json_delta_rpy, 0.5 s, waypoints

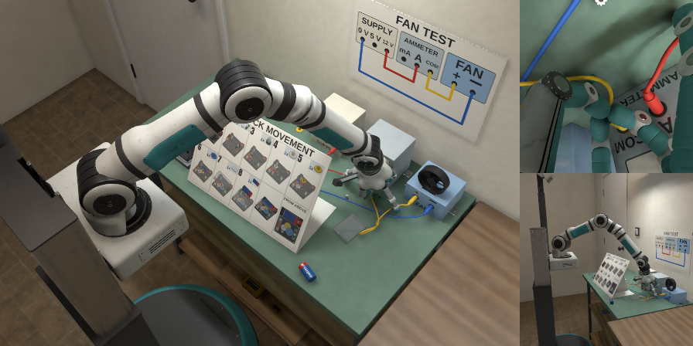R 683 -283 832, 36 2 -93, 93 5 36, 2, tips 0 -8 130, 90 -29 145, 8 4 130, -9 3 130, -90 -29 144. Base. Camera -139 -749 2051, 40 48 -78, 71 -70 -6

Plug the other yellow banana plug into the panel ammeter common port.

{"arm": {"position": {"x": -7.1, "y": -1.5, "z": -2.0}, "rotation": {"roll": 0.0, "pitch": 0.6, "yaw": -0.3}, "grip": 0.07, "thumb": {"thumb_x": 0.0, "thumb_y": -8.0, "thumb_z": 0.6}, "index": {"index_x": 15.9, "index_y": -5.1, "index_z": -9.7}, "middle": {"middle_x": 2.7, "middle_y": 9.9, "middle_z": 0.6}, "ring": {"ring_x": -1.5, "ring_y": 10.5, "ring_z": 1.1}, "little": {"little_x": -13.3, "little_y": -4.2, "little_z": -7.7}}, "base": {"forward": 0.4, "left": 0.0, "turn_left": 0.0}}
